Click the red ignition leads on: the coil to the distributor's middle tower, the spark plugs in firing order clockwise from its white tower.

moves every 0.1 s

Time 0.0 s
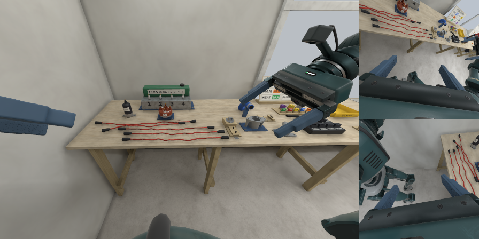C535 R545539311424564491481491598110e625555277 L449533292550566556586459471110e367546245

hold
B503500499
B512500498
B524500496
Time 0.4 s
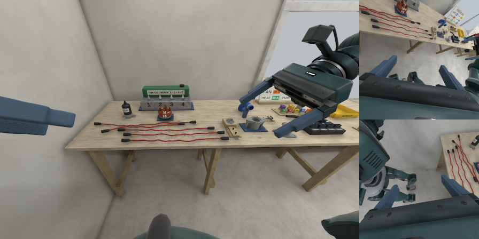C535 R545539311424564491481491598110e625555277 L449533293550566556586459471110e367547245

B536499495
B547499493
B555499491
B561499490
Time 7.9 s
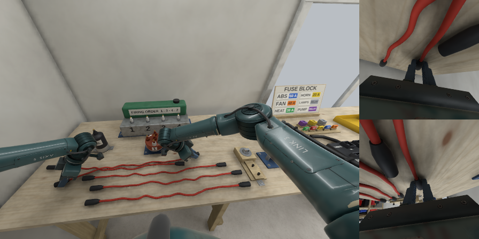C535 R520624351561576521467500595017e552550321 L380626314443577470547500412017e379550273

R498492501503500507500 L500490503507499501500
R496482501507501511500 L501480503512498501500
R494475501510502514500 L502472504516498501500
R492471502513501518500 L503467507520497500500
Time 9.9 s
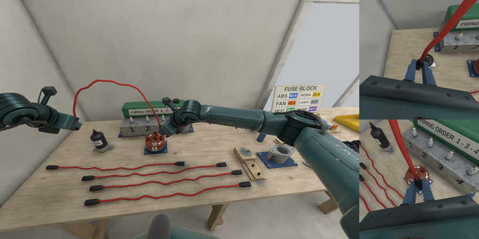C535 R478590360444571543552491585017e582554317 L394578351488572569598520497017e368541247

R472498520502507519500 L507501527511501482500
R475500519503506514500 L506502526507501487500
R479501516502504510500 L505501523505501491500
R485500512501503506500 L503500518503501494500
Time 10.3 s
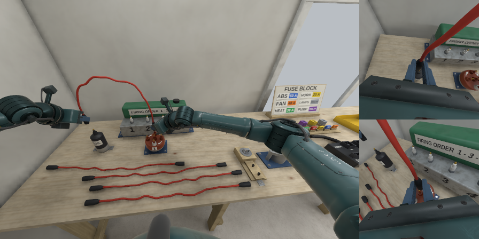C535 R468590367435558549560499580017e576561317 L396578361501565576600502497017e368543250

R490500508501502503500 L502501512502501497500
R493500504501501502500 L502501508501501498500
R497501502 L501501504
R499500501 L500500502
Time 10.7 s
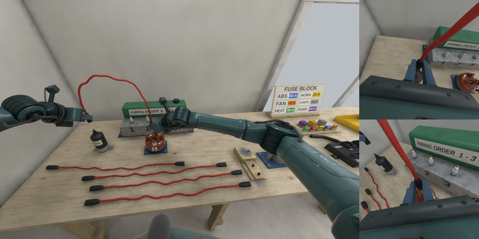C535 R466590369434556550561500579017e573563317 L396579364503564576600500496017e369544253

hold
hold
hold
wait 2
L500500499
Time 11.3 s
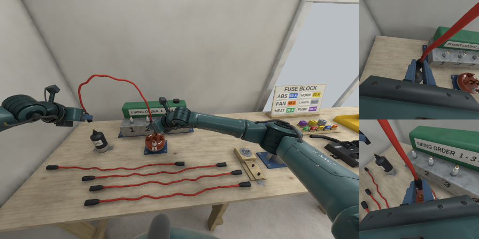C535 R466590369434556550561500579017e573563317 L396579365503565576600500496017e369544253

hold
hold
hold
R502504495499501498500 L502504496
R504507491498501497500 L503508492
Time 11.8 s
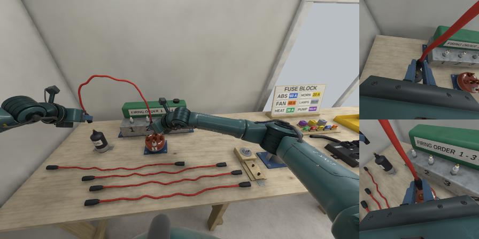C535 R466591368436558550561500579017e573563317 L397580363503565576600500496017e369544252

R504510490497501497500 L503512491
R503511492498501497500 L503514494
R502512495499501498500 L502514497
R501511498 L500513499
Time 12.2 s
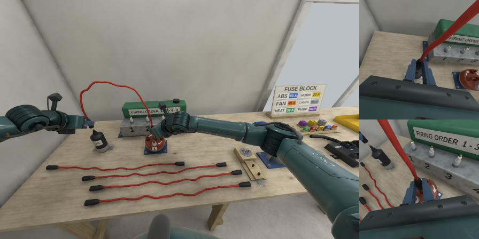C535 R467596365438561550562500578017e573565317 L398585361503565576600500496017e368545250

R500511500 L500511500
R500511500 L500511500
R500510500 L500510500
R500509500e500501500 L500510500
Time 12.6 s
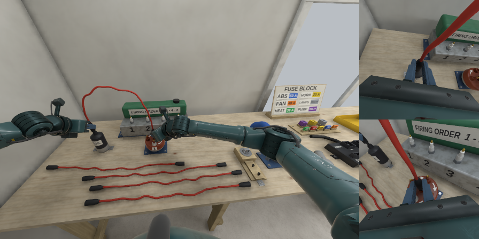C535 R467600366438560550563500578017e573567316 L398589361504564576600500495017e369547250

R500511500499500499500 L500511500e500498501
R501515499498500498500 L499515499498500500500e501499503
R501519499497500497500 L499518498496500500500
R501521498 L499522498495499500500
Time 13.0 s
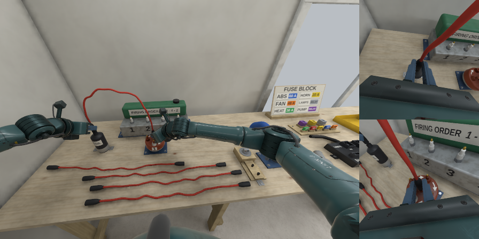C535 R467602366438560550562499578017e572567317 L398591362504563577600500495017e368547252

R502525498496500496500 L499524498494499500500
R502529498495500495500 L499528497492500500500
R502533498494500494500 L499532497491500500500
R502533498493500494500 L499535497
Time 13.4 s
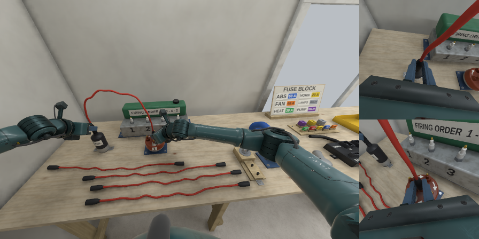C535 R467603367437559551562499578017e572569317 L397592363503563578600501495017e368547253

R502534498493500493500 L499535497
hold
L499532497
hold
R502532498 L499530497
R502525498494501494500 L499523497492500500500
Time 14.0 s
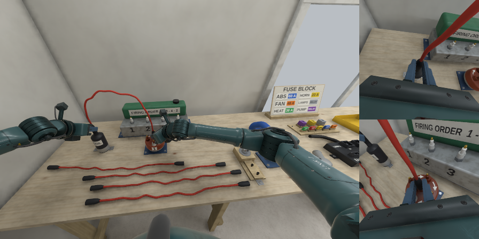C535 R467603367437559551562499578017e572569317 L397592363503563578600500495017e368548253

R501516499495501496500 L499515498494500500500
R500509499496500497500 L499509499496500500500
R500503500498500498500 L499503499497500500500
R500500500 L499500499498500500500
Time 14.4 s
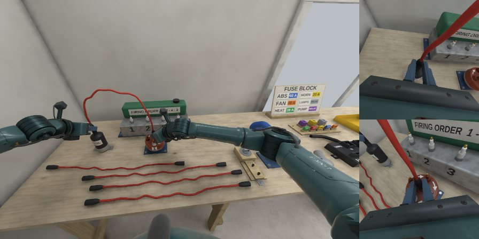C535 R467602366437560550562500578017e573568316 L398592361503564577600500495017e368547251

R500498500499500499500 L499498499
L499497499499499500500
hold
hold
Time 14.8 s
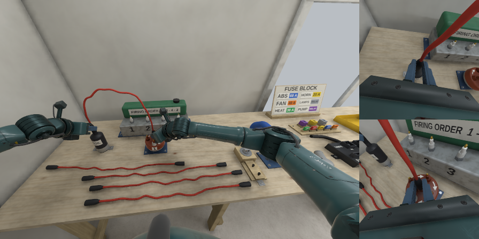C535 R467602365438561549562500578017e573568315 L398592361504564576600500495017e369547250

R500498499500500500510 L499498499500500500510
R500499499500500500507 L499499499500500500507
R500500499
L500502500
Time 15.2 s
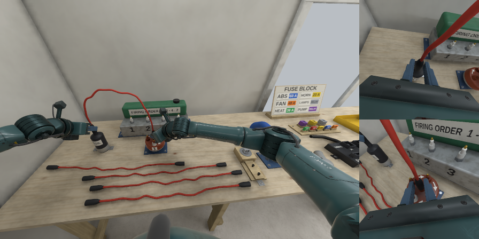C535 R467602365438561549562500578024e573568316 L398592361504564576600500495024e369547251

R503500498 L500500497
R505496496 L499498492
R510492492 L498496485500500501500
R514490489500500499505 L496497479499501501506
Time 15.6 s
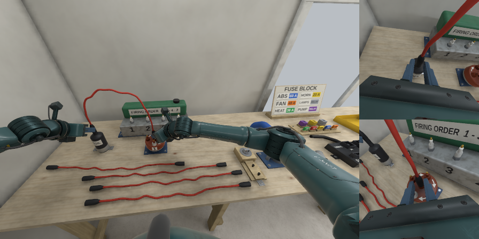C535 R470600363438561549562500578024e576567315 L397591356503565576600500495025e368547247

R520490483499499497500 L489497471497503503500
R524491478498498494505e522485497 L482497465494506506500
R527495474497496489500e520480498 L475498465490510510500
R528498473496495484500e515477500 L471500468487513514500
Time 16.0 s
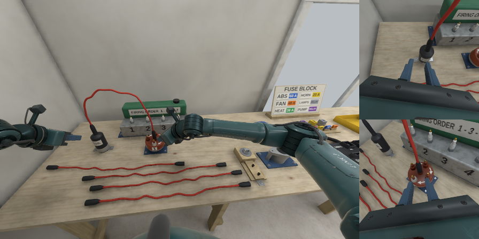C535 R481596353444569545559495581030e584562314 L389590343503572569598511484030e365545235

R527503475497495479500 L471503475486515516500
R523505480500495476500 L473506482486516518500
R517507487504496475500 L477509490489516520500
R512507494507496474500 L480511496491516522500
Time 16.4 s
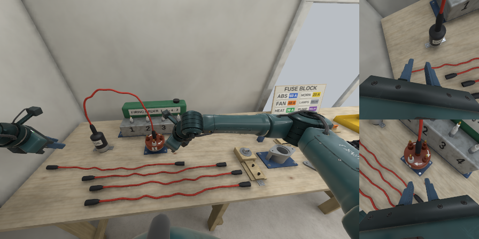C535 R489598346467583544549475584030e584553316 L378592336496583555586531460030e365544233

R510505497509496475500 L481512499493516523500
R509504499509496475500 L481511499494516523500
R509504498507495474500 L482510499493515523500
R509504497504494474500 L483509499491515523500
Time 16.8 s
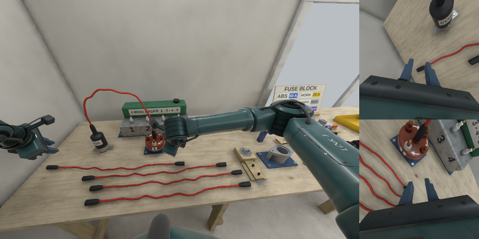C535 R493600345496585553528450582030e572547320 L371597335479584549560551438030e366544236

R509505496499494474500 L483510499488514522500e501498514
R509506496496495474500 L484510498486513521500e501498515
R508507496492496475500 L485510498484512519500e502498519
R508509495489497476500 L486512497482510518500
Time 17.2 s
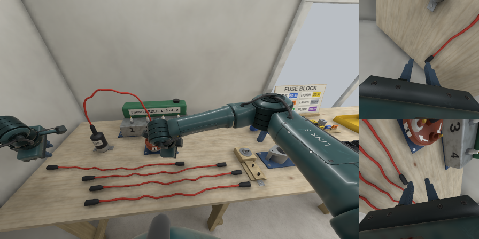C535 R497603343524585546503451587030e559543321 L364601334463585537530549418030e366544242

R508509495485498478500e471494500 L487512496479508516500e502500514
R508510494483499480500e470489498 L488513495477507514500e508500529
R507509493481502482500e468488497 L487513496476506513500
R507508493480504483500e468489495 L488512496476505513500
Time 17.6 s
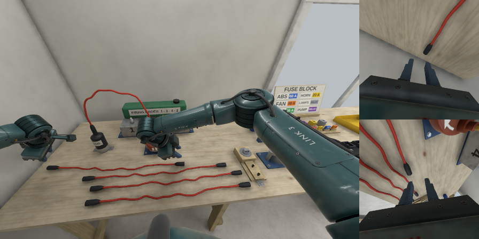C535 R500607340549584524493476597030e546540321 L358608333448584513513523404030e369544253

R506507494481504485500e469494494 L489512496479505512500
R505505495484504487500e473496493 L490510497483506510500
R503502496489503491500e479500495 L492506498488505508500
R502502497493502495500 L495504499493503506500
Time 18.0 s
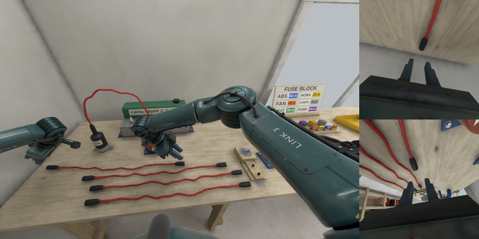C535 R502608338563578504496498600030e535538318 L354611331437578499504502400030e373545263

L498502500497502503500
R500501499499501499500
hold
hold
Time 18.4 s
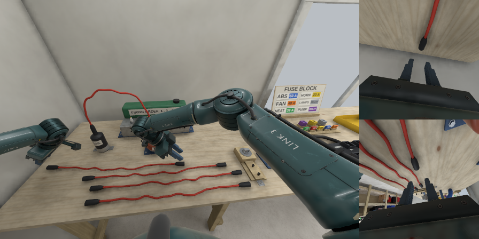C535 R502609338564577502497500600030e534539318 L354611331436577499502500400030e374545264

R500507500 L501508500
R498515499 L502516500500501500500
R497523498 L502524499500502500500
R497526497 L502527499500502500500
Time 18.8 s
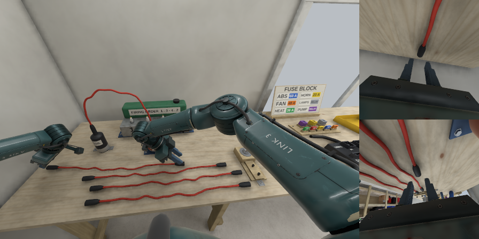C535 R501616337564577502497500600030e532542318 L355619331436577500501500400030e374547264

R498524498 L501526500
R499520499 L501521501500501500500
R501514500 L500514500
R500508500 L500508499
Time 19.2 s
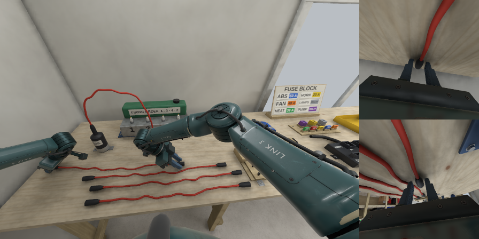C535 R501623337564577502497500600030e530548317 L355626331436576500500500400030e375551266

R500504500 L500504500
R500502500
hold
hold
R499501501500500500470 L500503500500500499470
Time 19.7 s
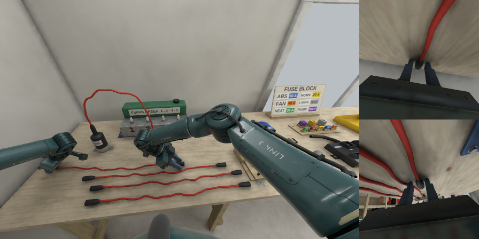C535 R501624337564577502497500600030e530549317 L355626331435576500500500400030e375551266

hold
hold
R500501501
hold
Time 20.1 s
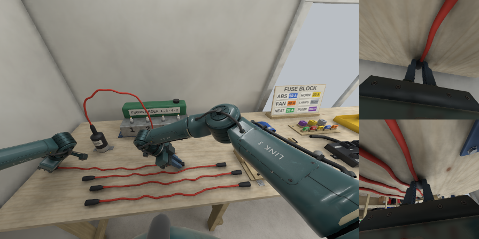C535 R501624337564577502497500600017e529549317 L355626331436576500500500400017e375551266

hold
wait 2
R499497501503499502500 L501499501502501498500
R498493502506498504500 L502493502504502495500
R497485503510498508500 L503483503508504491500
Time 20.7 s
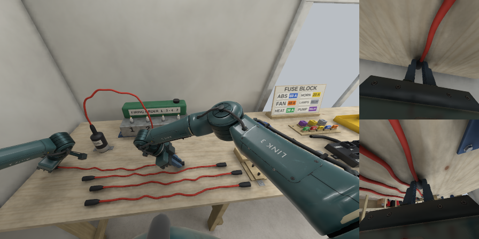C535 R501622337562578506496496600017e532546317 L355625331438578503499503400017e374550264

R496479503513498512500 L505475503512505489500
R494473504517497515500 L509470504516506487500
R494471505520497516500 L514469505518507486500
R496472507520499518500 L524471508519506485500
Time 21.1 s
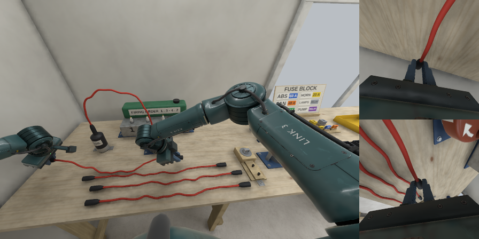C535 R498612339545585529495471595017e541534319 L359613333454585526493525404017e368546250

R499475509519500519500 L536476509519505483500
R502479511516502521500 L549480511516503482500
R505482512513504523500 L557483512513501480500
R508485514509506525500 L562485512509500478500
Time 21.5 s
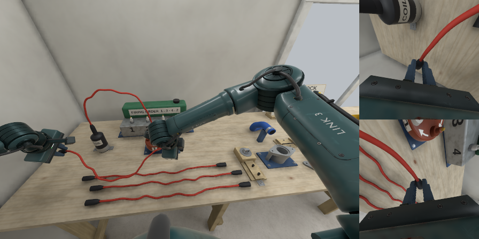C535 R499603344520585549510449585017e557526320 L378604338478585548499549413017e367545242

R509486514506507525500 L564486511506500477500e501497509
R510486514502507526500 L565486510503500476500e503496514
R511486514499507526500 L565485509500500476500e504497519
R511486517496507526500e549509486 L565486509496500476500e507498524
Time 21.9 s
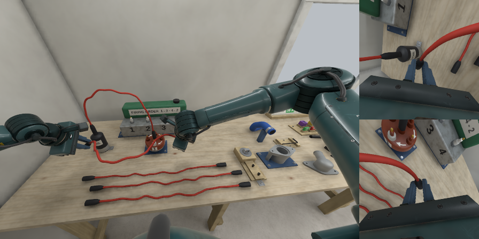C535 R503596350492585552538454580017e579527316 L405598342507585552517551416017e368544248

R510486521493506524500e542509485 L564486510493501477500e509498530
R508488529492505522500e533510487 L560488513489502478500
R506490538492504520500 L556491517486504480500
R503492549494504517500 L552494524485506481500
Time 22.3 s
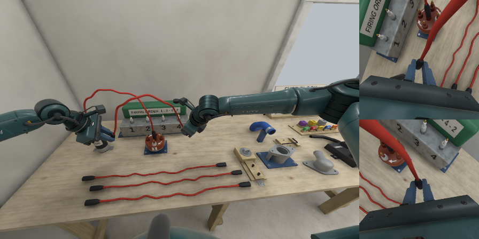C535 R506591362468584544555479580017e593531311 L431592348535585539528530409017e373543263

R501494557496504515500 L549496530485507481500
R499494560500504515500 L546497535487507481500
R497493560503505514500 L545498537491505481500
R493491554505505513500 L544499535495503483500
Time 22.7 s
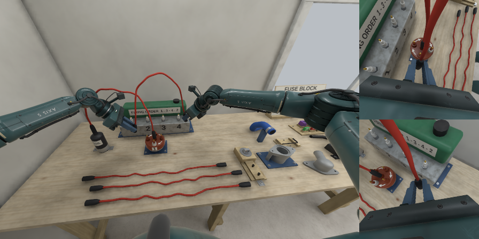C535 R506588386453576545563494577017e590539314 L450591362560577519524505403017e388548283

R488488546505505511500 L542499530498501486500
R485488534504504509500 L535500521500499490500
R484489523503503506500 L526501513501498493500
R486491514502502504500 L518501508501499495500
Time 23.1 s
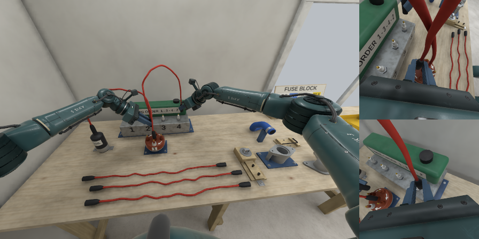C535 R501583402446566552568499573017e581543317 L465591372572567518524500403017e400553292

R490494508 L513501505501499497500
R495497505501500501500 L508500503501500498500
R497498503 L504500501
hold
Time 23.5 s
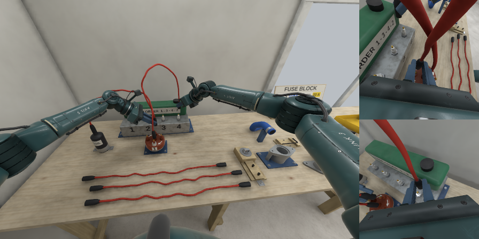C535 R498581404445564553569500573017e578543318 L469591374575564519524500403017e402555294

hold
hold
hold
R499503494 L497504499
R498506489e506496498 L494507498
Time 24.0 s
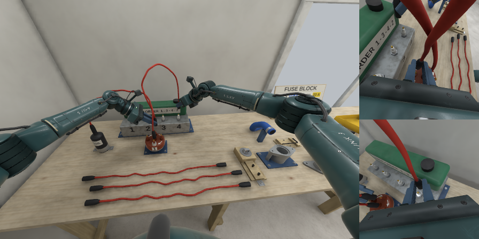C535 R498582404445564553569500573017e578543318 L469592373574564519524500403017e402555293

R498509489e507498498 L494511498
R499511492e504502499 L496512499
R499512495e502503499 L497513500
R500512498 L499513500
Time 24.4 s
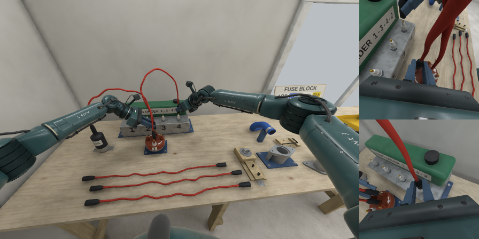C535 R498586400445564553569499572017e580543318 L467596373574564519524500403017e401557292

R500510500 L500511500
R500510500 L501510500
R500510500 L500510500
R500510500 L500510500
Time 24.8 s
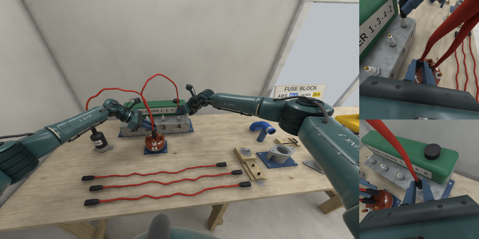C535 R498590400445564553569500572017e580545318 L467601373574564519524500403017e402560292

R500512500499500500500 L500512500500500501500
R501516499498500498500 L500514499499500502500
R501520498497500497500 L499518499499500503500
R502523498496500497500 L499522499498500504500
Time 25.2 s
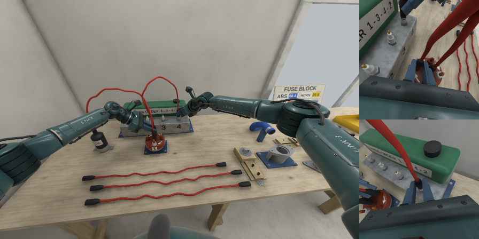C535 R497592401445564554569499572017e579546319 L467603374574564520525501403017e402561293

R502527498495500496500 L499524499
R502531497494500495500 L498528499497500505500
R503534497493500494500 L498532499496500506500
R503535497 L498535499496501507500e507502504
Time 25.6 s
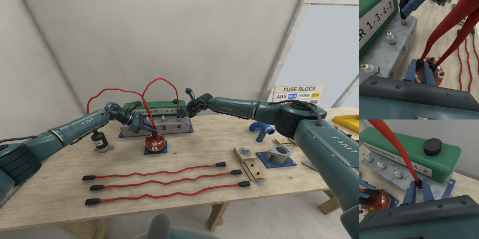C535 R497594402445564554569499572017e578548320 L466603375574564521525502403017e403562294

R503536497492500494500 L498535499
L498532499
hold
hold
R502526497494499496500 L498524499496500504500
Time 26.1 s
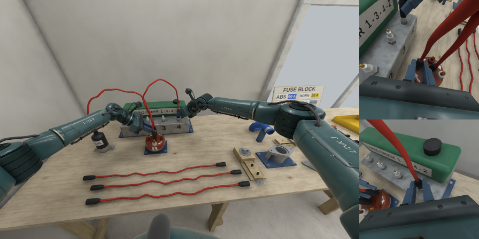C535 R497594402445564554569499572017e578548320 L466604375573565521525502403017e403561295

R502517498496499497500 L499515499496500503500
R501509498497500498500 L500509499497500502500
R501503499498500499500 L500503499498501501500
R500500499 L500500499499501500500
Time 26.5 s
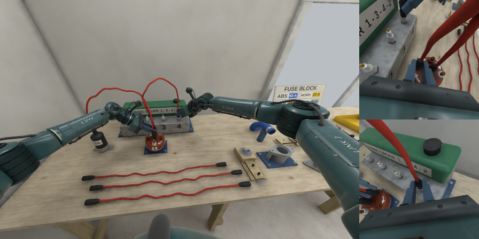C535 R497593401444564554569500572017e580547318 L467604373574565520525501403017e402560293

R500498499 L500498499
R500497499
R500497499500500500500 L501497499
L501497499500500499500
hold
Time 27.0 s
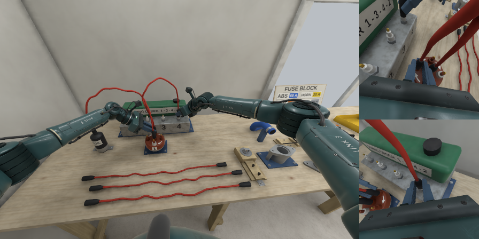C535 R497593400445565553569500572017e579547318 L467604373574565519525500403017e402560292

hold
R500498499500500500510 L501498499500500499510
R500499499500500500507 L501499499500500499507
R501502499500500500500 L499503499
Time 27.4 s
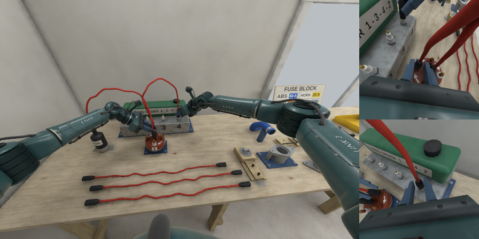C535 R497593400445564553569500572024e579546318 L467603373574564519525500403024e402560293

R501504499 L498504500
R503501497 L496499500
R506497494 L493494498
R511496489 L487491496
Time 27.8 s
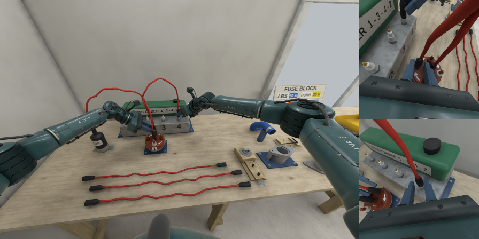C535 R499592398445564553569500572024e581546317 L465602372574564519525500403024e401560292

R516497483500500499503 L481490494500500501503
R520498474499499498500 L476490487499500502500
R524497465498498497504 L472491479499500503500
R526497455498497495500 L468494468499501506500
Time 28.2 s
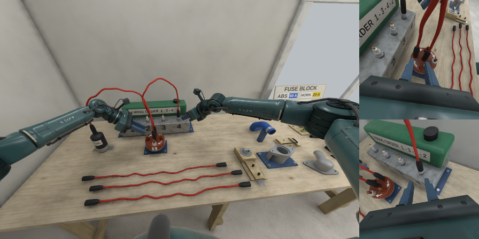C535 R508591386446567551568498573029e593543312 L454598365572567519525500403027e393557286

R526498447498496493500e535485477 L467497459499501508503
R526498443497496491500e535485474 L466500453499500510500
R526498442496496490500e531490474 L466502451500499511500
R526500447497495488500e524491477 L469503458503497513500
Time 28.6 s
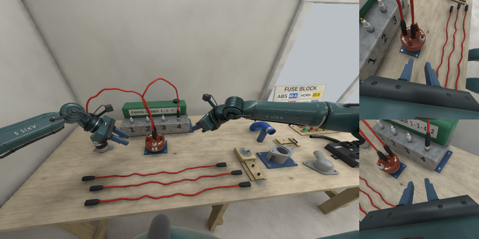C535 R519590363453575546563492577029e608538302 L440598345561577519525504403030e378552270

R525504454499494485500e519491480 L472506467506495515500
R522507467502494481500 L476506479511493518500
R520509477505494478500 L478505488514492520500
R518509485507493475500 L479504493515492521500
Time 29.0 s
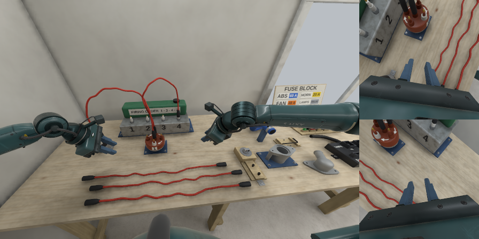C535 R529593350472584547551472581029e613534296 L431600337536585538531527409030e370547256

R516510490508493474500 L479505494515494523500
R515509493507493473500 L478504494512496525500
R516509493505492473500e481489515 L478504493508497527500
R515509492501492473500e479487516 L478504491503498528500
